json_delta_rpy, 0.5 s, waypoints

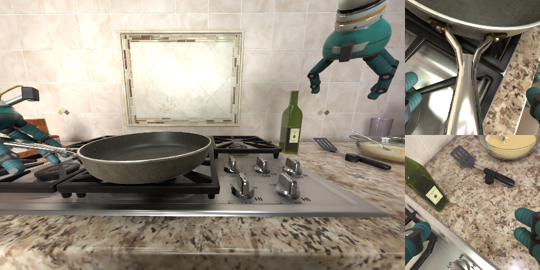R 553 -349 238, 52 -49 -70, -77 -63 -14, 89, tips 0 -54 146, 12 53 147, -12 53 147. L 467 335 86, 10 -57 -81, -89 -42 18, 115, tips 0 67 146, 12 -66 147, -12 -64 148. Base. Head 0 10. Camera 201 0 186, 98 0 -18, 0 -100 0

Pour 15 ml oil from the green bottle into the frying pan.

{"right": {"position": {"x": 93.5, "y": -29.4, "z": -22.3}, "rotation": {"roll": -14.7, "pitch": -7.8, "yaw": 36.7}, "thumb": {"thumb_x": 0.0, "thumb_y": -0.3, "thumb_z": 0.0}, "index": {"index_x": 0.0, "index_y": 0.4, "index_z": 0.0}, "middle": {"middle_x": 0.0, "middle_y": 0.4, "middle_z": 0.0}}, "left": {"position": {"x": 0.1, "y": -2.2, "z": 64.8}, "rotation": {"roll": 0.0, "pitch": -0.1, "yaw": 0.0}, "grip": 1.00, "thumb": {"thumb_x": 0.0, "thumb_y": 9.2, "thumb_z": -1.0}, "index": {"index_x": 0.0, "index_y": -8.0, "index_z": 0.0}, "middle": {"middle_x": 0.0, "middle_y": -10.0, "middle_z": -1.0}}, "base": {"forward": 0.1, "left": 0.1, "turn_left": 0.0}}
